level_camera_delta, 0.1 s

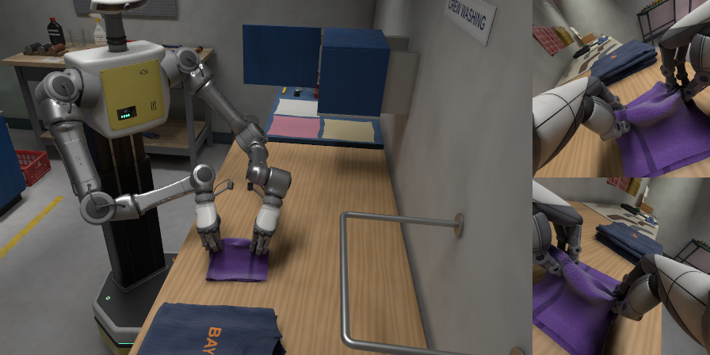R -149 878 1044, 19 98 -8, -1 -8 -100, 8, tips 15 29 135, 25 52 135, 9 53 135, -11 51 131. L -26 878 1035, -20 98 -8, 13 11 99, 5, tips 16 -34 134, 27 -55 136, 5 -56 136, -11 -52 132. Base. Camera 1749, 0 51 86, 100 -1 0

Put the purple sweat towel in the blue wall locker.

R500480498496497500492t505538486i494482491m497490495r500496498 L500479500496499501495t505464485i493521490m501512494r500501499 B500500500
